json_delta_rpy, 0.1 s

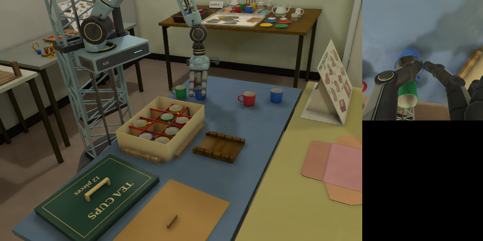R 529 249 69, 9 -12 -99, 59 -80 15, 1, tips 0 -13 176, 30 125 157, 0 11 178, -30 120 161. Base. Camera 1525 -778 767, -64 56 -52, 69 72 -8

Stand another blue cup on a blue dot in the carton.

{"arm": {"grip": 0.00, "thumb": {"thumb_x": 0.0, "thumb_y": 4.5, "thumb_z": -2.6}, "index": {"index_x": 0.0, "index_y": -2.9, "index_z": 2.0}, "middle": {"middle_x": 0.0, "middle_y": -7.6, "middle_z": -4.1}, "ring": {"ring_x": 0.0, "ring_y": -1.7, "ring_z": 1.5}}}
